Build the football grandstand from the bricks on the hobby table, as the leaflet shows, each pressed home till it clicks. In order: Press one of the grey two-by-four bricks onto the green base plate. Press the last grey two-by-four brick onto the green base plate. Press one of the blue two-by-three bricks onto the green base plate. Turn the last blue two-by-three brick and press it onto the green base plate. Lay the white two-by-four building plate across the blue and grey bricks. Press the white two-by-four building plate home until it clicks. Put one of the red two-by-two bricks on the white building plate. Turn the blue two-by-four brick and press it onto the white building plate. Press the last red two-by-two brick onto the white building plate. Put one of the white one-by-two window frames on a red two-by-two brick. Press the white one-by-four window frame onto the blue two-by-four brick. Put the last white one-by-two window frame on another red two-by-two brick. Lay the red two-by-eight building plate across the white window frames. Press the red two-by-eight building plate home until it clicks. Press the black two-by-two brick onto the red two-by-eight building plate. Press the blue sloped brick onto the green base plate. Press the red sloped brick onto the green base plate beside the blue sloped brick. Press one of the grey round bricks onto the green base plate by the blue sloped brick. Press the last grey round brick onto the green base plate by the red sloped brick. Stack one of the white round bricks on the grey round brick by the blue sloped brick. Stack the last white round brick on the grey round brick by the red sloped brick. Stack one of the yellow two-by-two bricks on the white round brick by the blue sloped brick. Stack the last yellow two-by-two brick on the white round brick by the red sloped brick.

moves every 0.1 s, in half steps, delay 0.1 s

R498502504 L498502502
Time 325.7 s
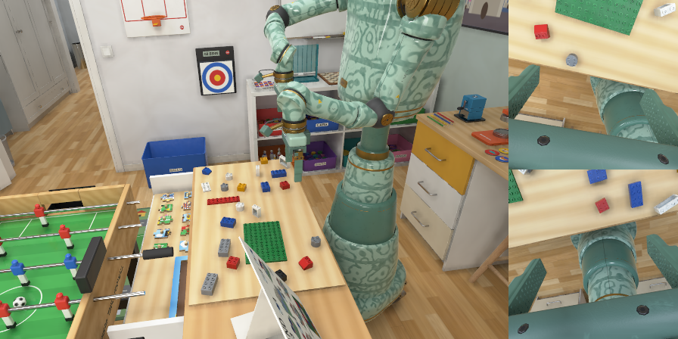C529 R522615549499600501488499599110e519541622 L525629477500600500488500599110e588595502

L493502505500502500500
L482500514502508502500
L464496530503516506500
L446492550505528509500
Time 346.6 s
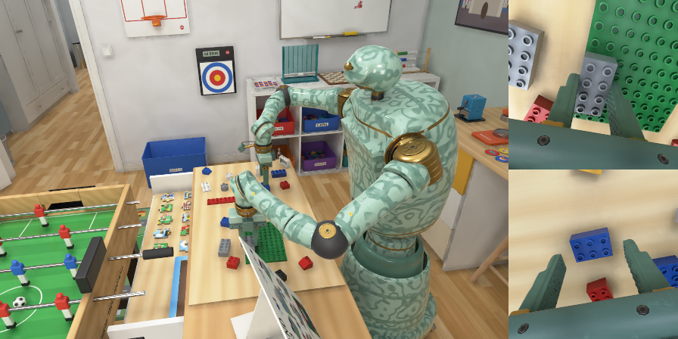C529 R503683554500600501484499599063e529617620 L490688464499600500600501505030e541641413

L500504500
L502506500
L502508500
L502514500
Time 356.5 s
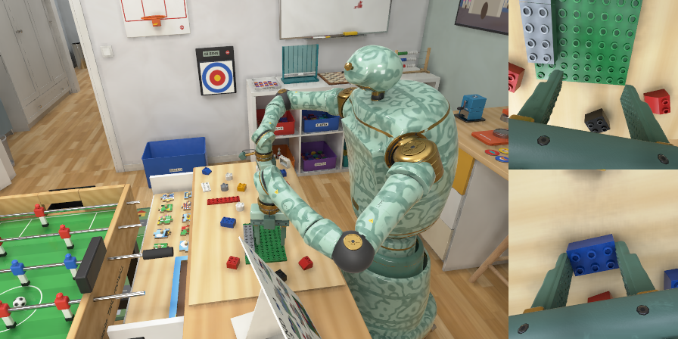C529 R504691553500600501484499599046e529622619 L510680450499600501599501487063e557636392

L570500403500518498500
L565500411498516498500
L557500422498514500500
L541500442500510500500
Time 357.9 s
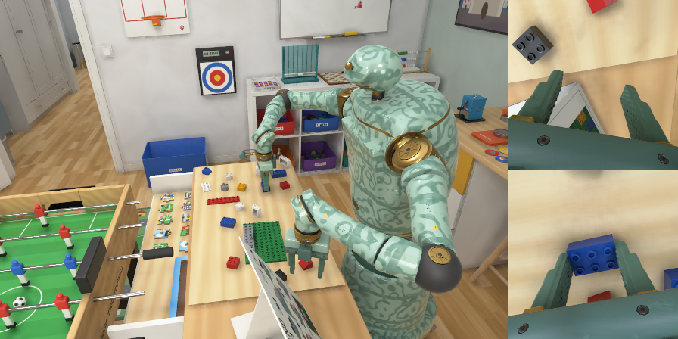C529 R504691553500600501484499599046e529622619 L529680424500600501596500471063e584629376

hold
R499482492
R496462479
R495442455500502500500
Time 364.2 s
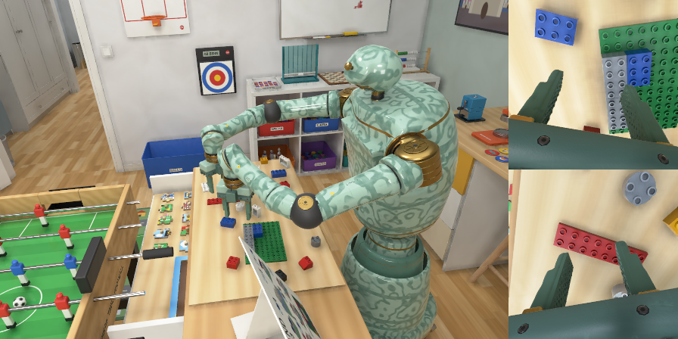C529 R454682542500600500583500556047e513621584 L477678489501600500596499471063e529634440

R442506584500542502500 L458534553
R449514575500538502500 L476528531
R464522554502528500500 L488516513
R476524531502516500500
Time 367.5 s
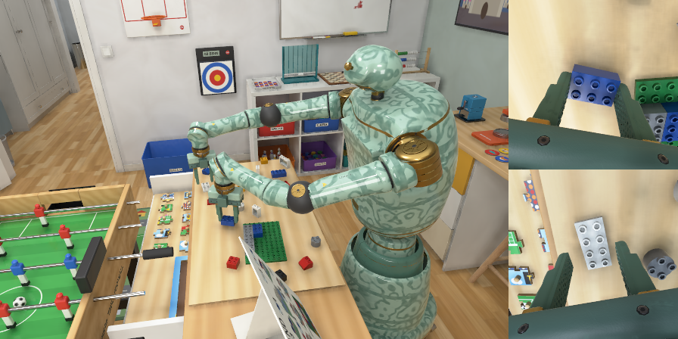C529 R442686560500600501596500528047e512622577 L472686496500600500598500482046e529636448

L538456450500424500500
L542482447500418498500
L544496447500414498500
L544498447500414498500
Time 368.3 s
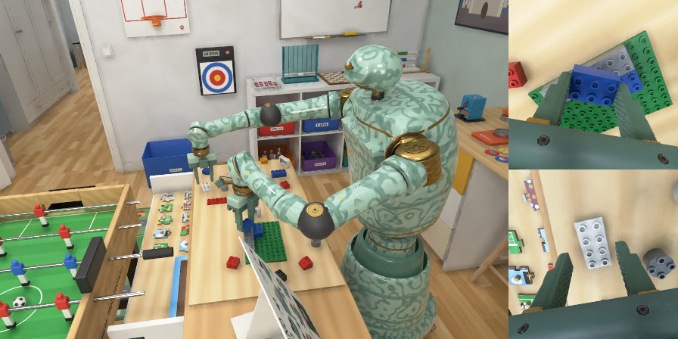C529 R442686560500600501596500528047e512622577 L488679475499600500557501582046e534631418

L538500454500424498500e528488447
L531500461500438500500
L521502474500460500500
L512506487500478498500
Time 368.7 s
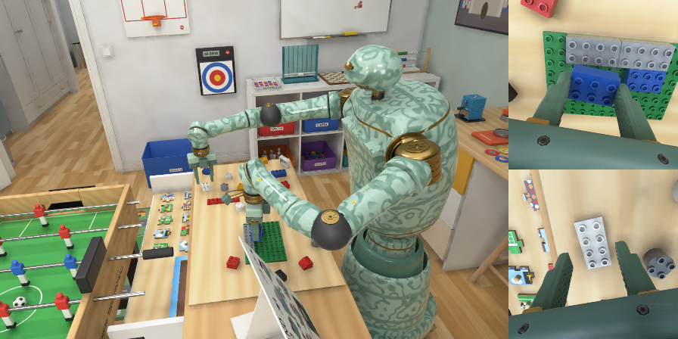C529 R442686560500600501596500528047e512622577 L496679464499600500504500600046e540628406

L505514494
L502518498500498500500
L500512500
hold
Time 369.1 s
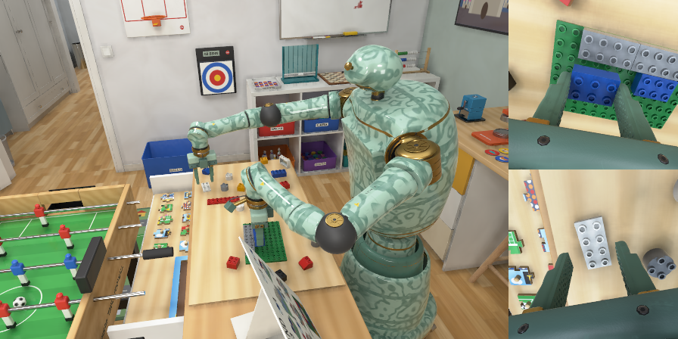C529 R442686560500600501596500528047e512622577 L498682463500600500493500600046e542629404

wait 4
L502498500
hold
L502498500
hold
hold
L502504502
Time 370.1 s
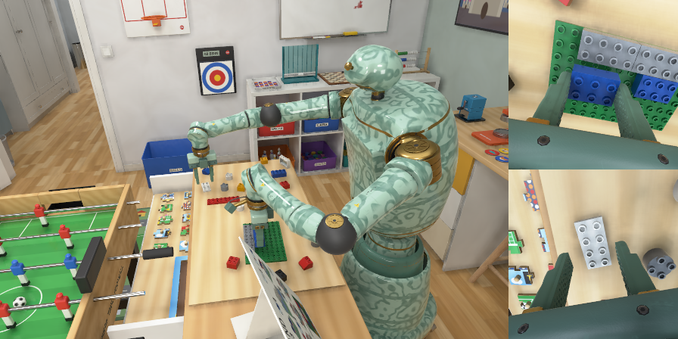C529 R442686560500600501596500528047e512622577 L498682463500600500494500600046e542629405

L502512502500502500500
L502520502
L502522500
L500520500
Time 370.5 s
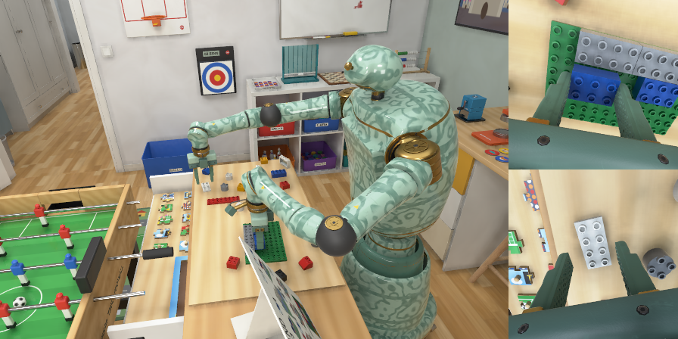C529 R442686560500600501596500528047e512622577 L498686463500600500494500600046e542631405

L498516500
L500510500
L502508500
L502510500
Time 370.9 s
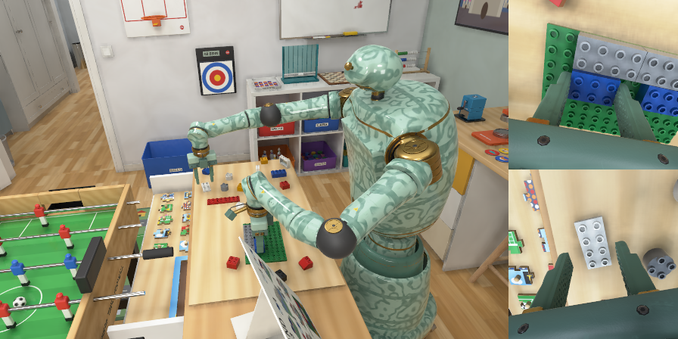C529 R442686560500600501596500528047e512622577 L498689463500600500494500600046e543634405

L500514500
L500518500
L500520498
L502518498
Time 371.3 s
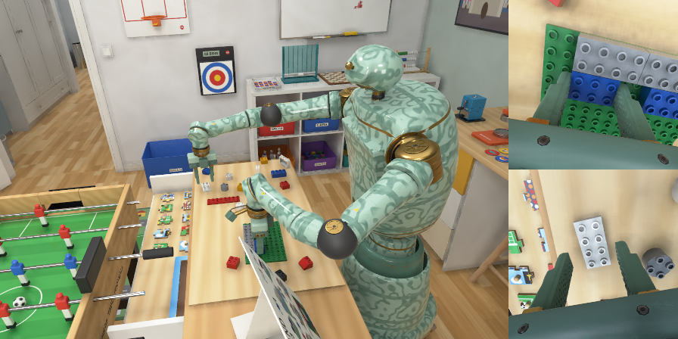C529 R442686560499600501596500528047e512622577 L498690463500600500494500600047e543634406

hold
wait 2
L502510500
L502502500498500500510
L502500500498500500508
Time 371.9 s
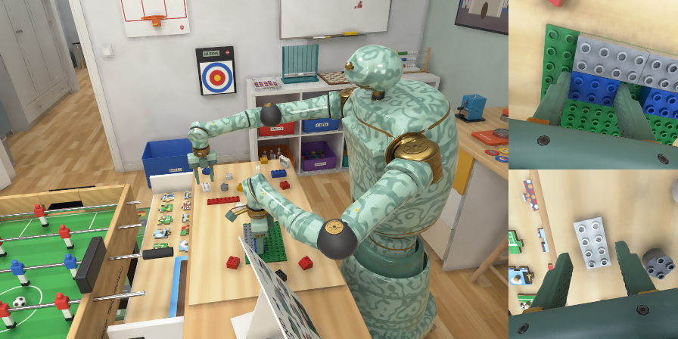C529 R442686560500600501596500528047e512623577 L498690463499600500494500600047e543634406

hold
hold
R502500500 L500494500
R502510502 L500482498
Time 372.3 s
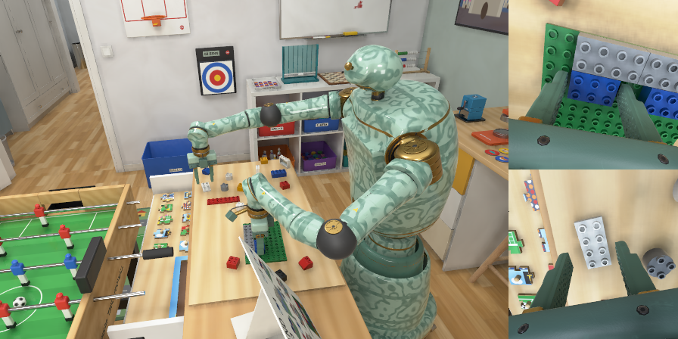C529 R442686560499600501596500528047e512622577 L498690463500600500495500600054e543634406

R502520502 L504466496
R502526500 L514454487500504500500
R502528500 L525452473502508500500
R500518500 L542470450500514500500
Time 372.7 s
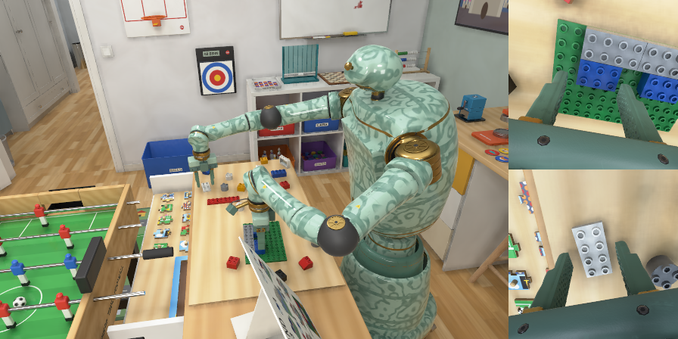C529 R442691561500600501596500528047e512624575 L500682461499600500497500600054e543630404

R500508500500500500460 L556490434500518500493e557500440
R502502498500500500460 L563498425500520498500e572504434
R502500498500500500463 L567500421500520498500
L568500419500522500500
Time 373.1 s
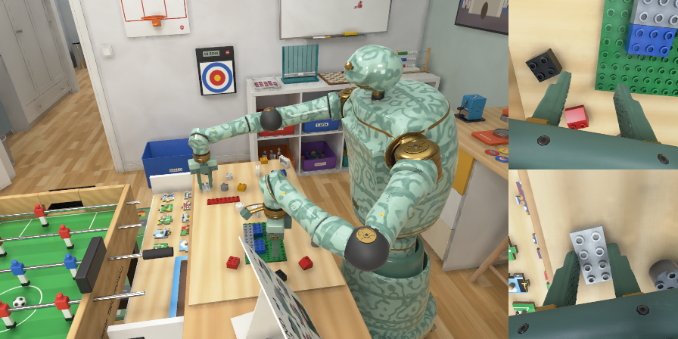C529 R442693561500600501596500528031e512626573 L512680446499600500510500599047e555628391

L568502419500522500500
L563502425498520498500
L558500434498518498500
R500498502 L542500452500514498500
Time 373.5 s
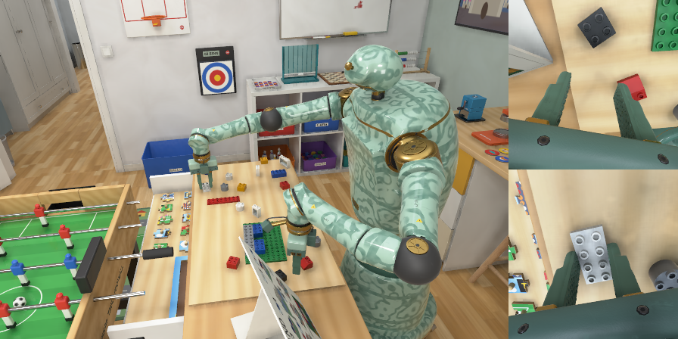C529 R442693561500600501596500528031e512626573 L527680428499600500527500596047e579624377

L526500471500508498500
L512500485
hold
hold
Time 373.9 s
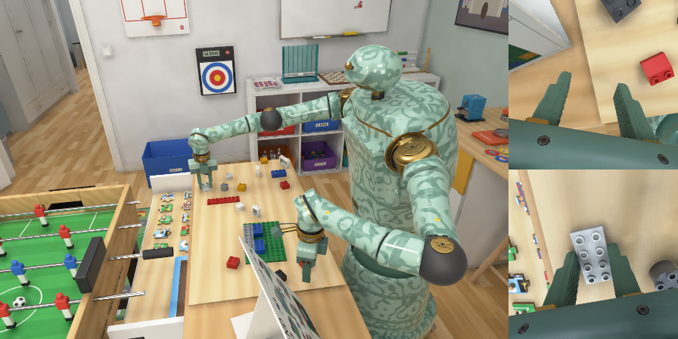C529 R442693561500600501596500528031e512626573 L530680424500600501531500595047e585623375

hold
R505482493
R512462481500502500500
R527444459500504500500
R544440435500504500500
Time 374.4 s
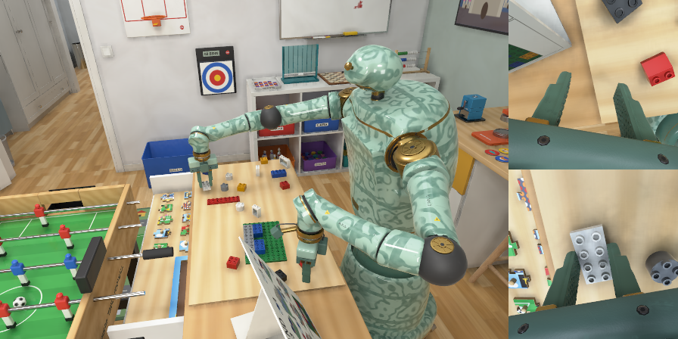C529 R444688558500600501596500526031e512622580 L530680424500600500531500595047e584623375

R556460416500506500500e503494525
R562482402498506498500
R562496396498506498500
R564498397500508500500
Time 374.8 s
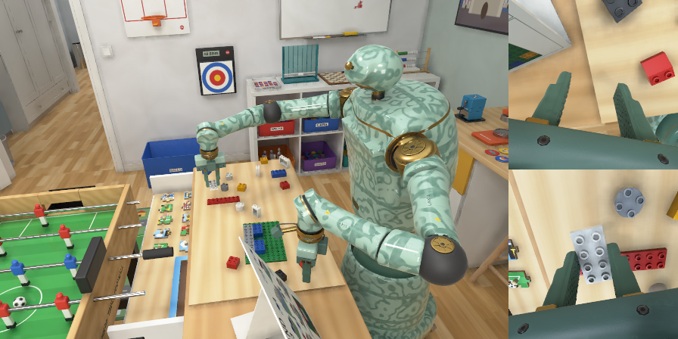C529 R456681538500600501597500522031e513622582 L530680424500600500531500595047e584623375

R564498399500508500500
R564498399498508498500
R564500399498506498500
R564500397500506500500e501514440
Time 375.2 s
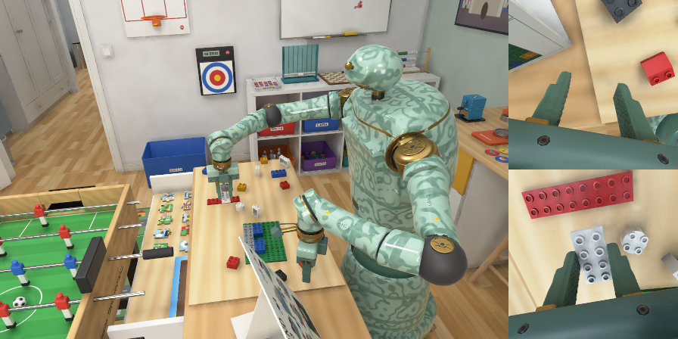C529 R470681516500600501599500516031e512624572 L530680424500600500531500595047e584623375

R562498398500508500500e504514434
R562498398498508500500e506510428
R564498399498506500500e511508423
R562498402500506500500
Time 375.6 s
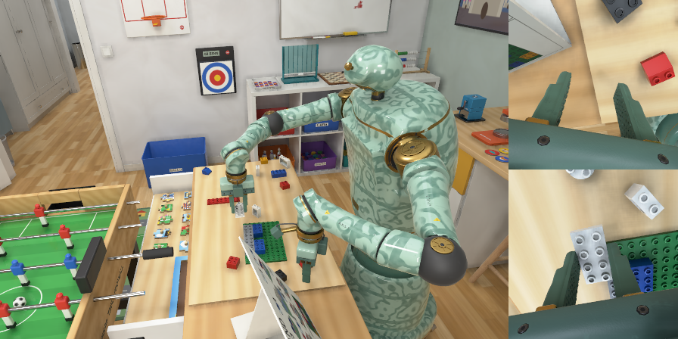C529 R483681493500600501599500511031e514626556 L530680424500600500531500595047e584623375

R554500414500506500500
R544500429500506500500
R530502453
R515506476
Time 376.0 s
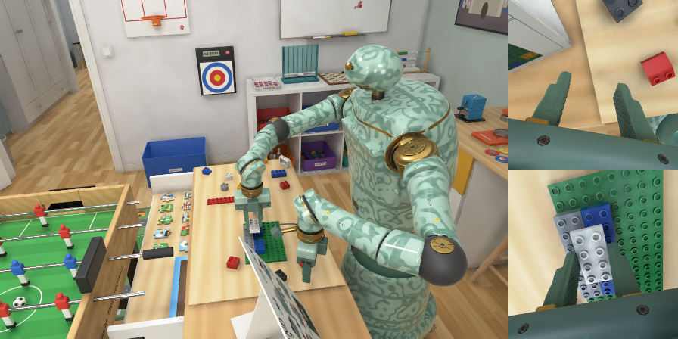C529 R494681475500600501600500506031e518626542 L530680424500600500531500595047e584623375

R507514491498500500500
R502518498e500504500
R500512502e498498502
hold
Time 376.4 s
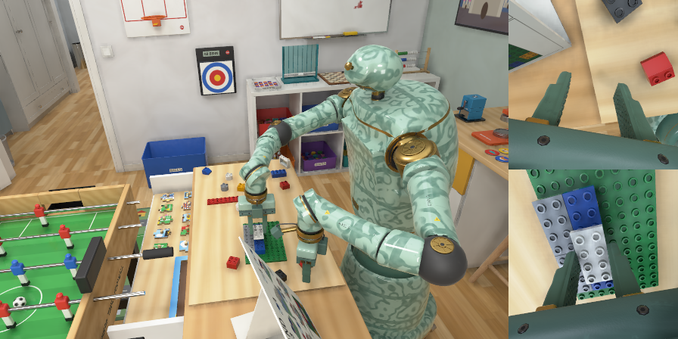C529 R496684473500600501600500506031e518627541 L530680424500600500531500595047e584623375

hold
hold
R502504500
R502510500
R502510500
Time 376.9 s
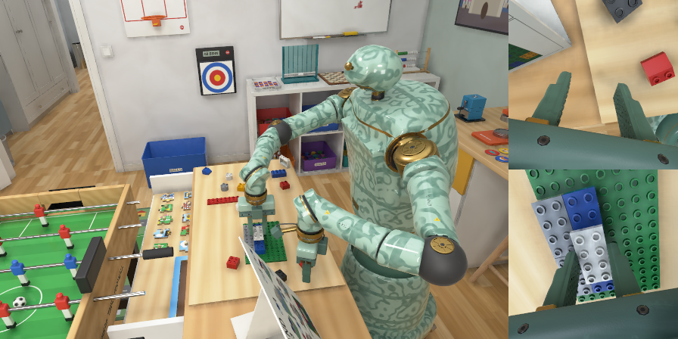C529 R496685473500600501600500506031e518627541 L530680424500600500531500595047e584623375

R502508500
R502506500
R500506500
R500506500
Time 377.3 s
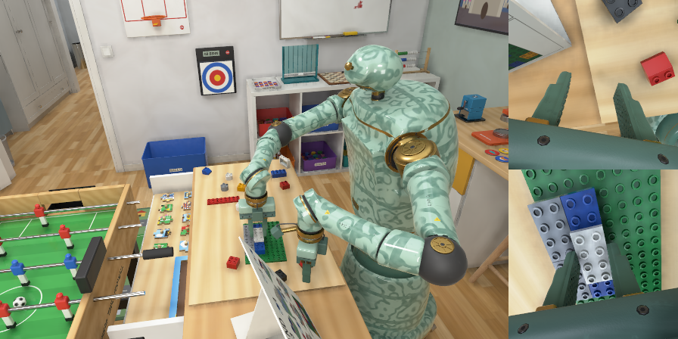C529 R496686473500600500600500506031e519628541 L530680424500600500531500595047e584623375

hold
hold
R500504500
R500502500500500500510
R500502500500500500508
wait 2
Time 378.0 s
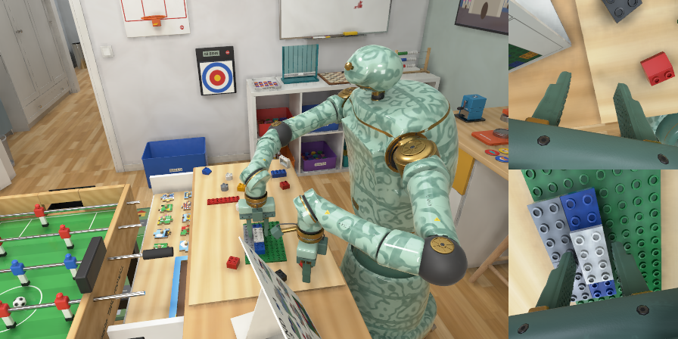C529 R496687473500600501600500506039e518628541 L530680424500600500531500595047e584623375

R502498500
R502488500
R502478500
R502480500
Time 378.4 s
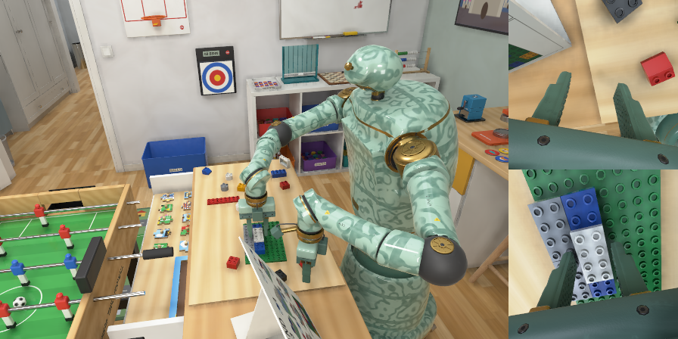C529 R496686473500600501600500506039e518627541 L530680424500600500531500595047e584623375

R500488498500500502500
hold
hold
R500498500500500500461
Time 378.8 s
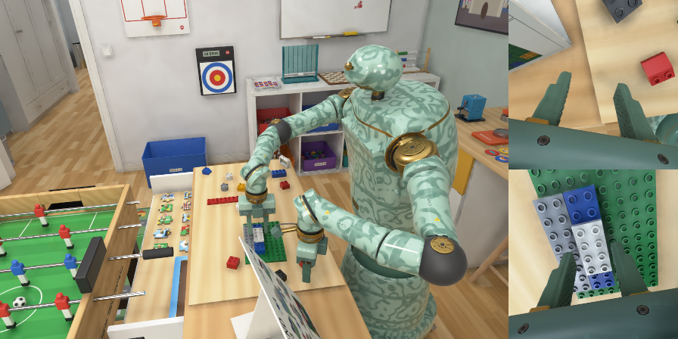C529 R496683473499600500600501506039e518626541 L530680424500600500531500595047e584623375

hold
R502500500
hold
hold
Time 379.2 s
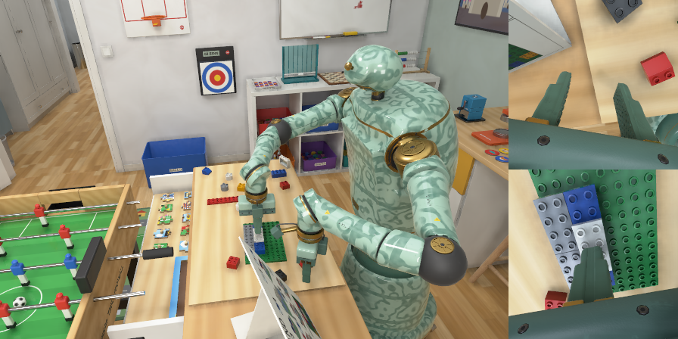C529 R496683473499600500600501506000e518626541 L530680424500600500531500595047e584623375

R500504502
R500510502
R500514500
R500514500
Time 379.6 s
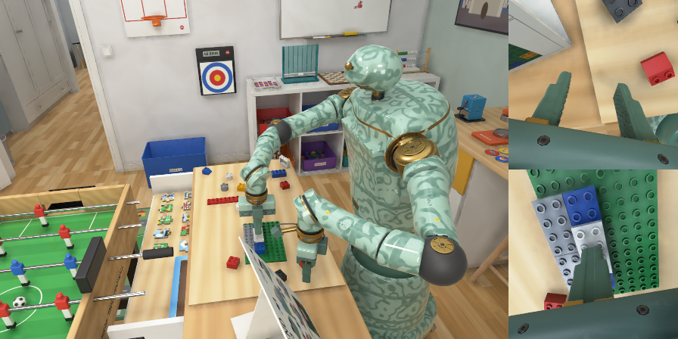C529 R496684473499600500600501506000e518626541 L530680424500600500531500595047e584623375

R500520500
R500520500
R500520500
hold
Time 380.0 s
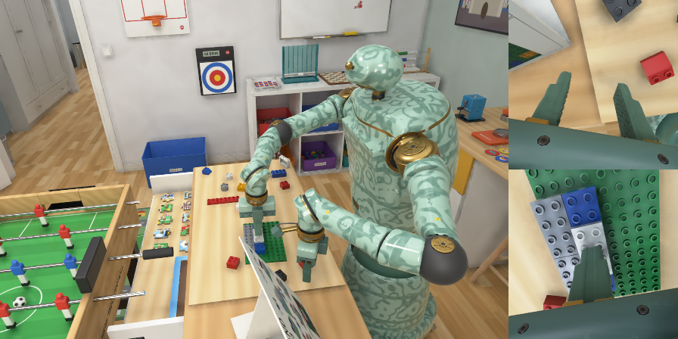C529 R496685473499600500600501506000e518627541 L531680424500600500531500595047e584623375

hold
R500510500
R502500500
R502484504500496500500
R505466513500492500500 L500494502
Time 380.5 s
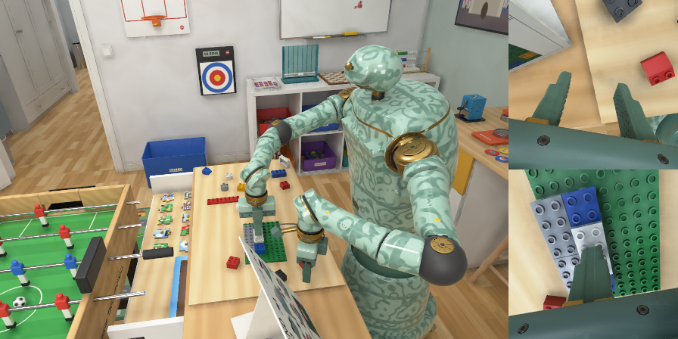C529 R496685473499600501600501507000e518626542 L530680424500600500531500595047e584623375

R510462535500484502500 L489484507
R515470560500474500540 L470476515
R518484587500464500540e477496592 L442480530
R520494603500456500540e483502609 L417488541
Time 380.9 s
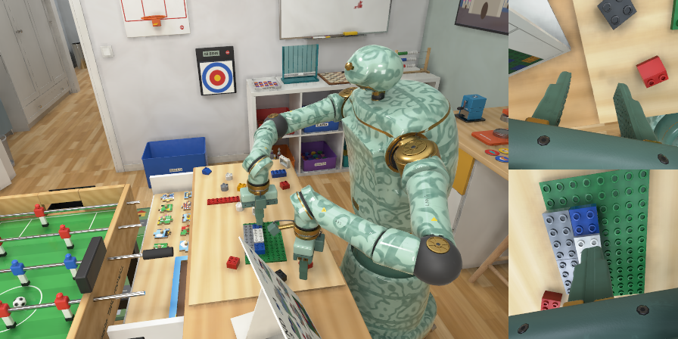C529 R498678483498600500597501522012e513623556 L525677426500600500531500595047e576624377

R524500609500452498520 L400496547
R527500612502450498500 L392498550500500502500
R527500612502450498500 L387498553
R525500612502450498500 L387502553
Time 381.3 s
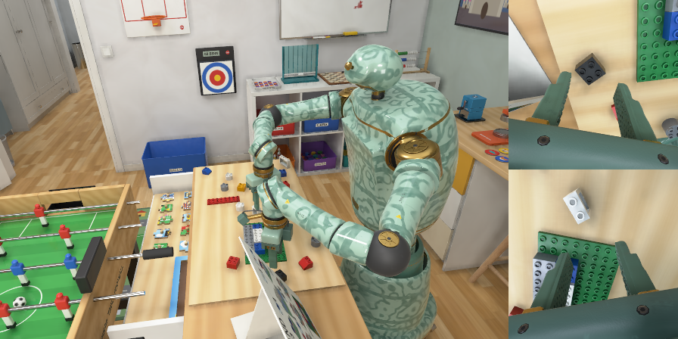C529 R502678503499600500586501551047e512622575 L506676435500600500531499595047e560626386

R525500612502450498500 L394518550
R525500612502450500500 L406530544
R527500612502452500500e542488606 L434532531
R527500612502452498500 L459528519
